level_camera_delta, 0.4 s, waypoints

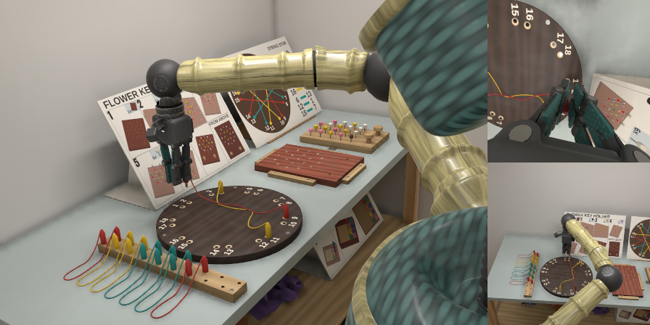R -188 517 1181, 1 100 0, -70 1 72, 11. Camera 618, -3 39 92, 100 6 0

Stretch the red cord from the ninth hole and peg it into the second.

R499502500500500501489
